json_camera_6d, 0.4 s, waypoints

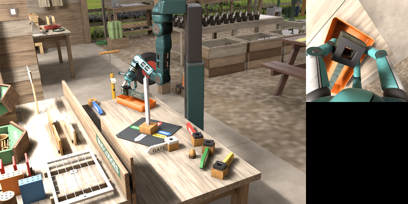R -176 -92 2386, -9 85 53, 72 -30 62, 45, tips 0 -60 154, 14 8 152, -14 8 154. Base. Camera 892, -5 -93 -38
{"arm": {"position": [-0.176, -0.092, 2.386], "rotation": [-0.684, -0.438, 0.583, 0.723, -0.305, 0.620], "gripper": 0.045, "thumb": [0.000, -0.060, 0.154], "index": [0.014, 0.008, 0.152], "middle": [-0.014, 0.008, 0.154]}, "base": [0.000, 0.000, 0.000]}

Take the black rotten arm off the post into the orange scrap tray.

{"arm": {"position": [-0.174, -0.082, 2.391], "rotation": [-0.684, -0.436, 0.584, 0.723, -0.304, 0.620], "gripper": 0.031, "thumb": [0.000, -0.027, 0.150], "index": [0.000, 0.000, 0.144], "middle": [0.003, -0.002, 0.144]}, "base": [0.000, 0.000, 0.000]}
